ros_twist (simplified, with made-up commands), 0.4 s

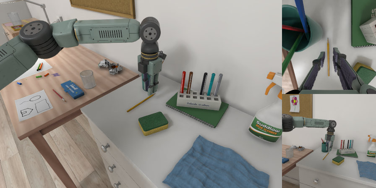R 548 -559 60, 5 3 -100, -72 -70 -6, 24. Camera -19 -568 461, 79 7 -61, 4 -100 -5

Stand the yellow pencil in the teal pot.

twist: {linear: {x: 0.007, y: 0.006, z: -0.060}, angular: {x: 0.02, y: 0.03, z: 0.04}}
gripper: {position: 0.024}
